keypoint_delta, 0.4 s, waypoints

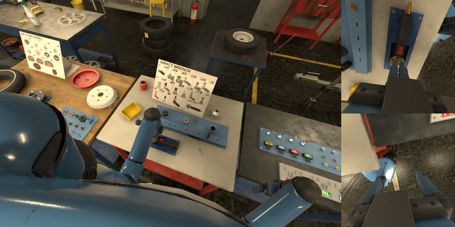R 446 748 52, 0 100 0, 94 0 -34, 94. L -81 791 365, 0 100 0, -34 0 -94, 7. Base. Camera 1733, 1 83 55, 100 -1 0

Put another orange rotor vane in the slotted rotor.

R500500500500500500500500500 L527478514496501492503501510 B500500500
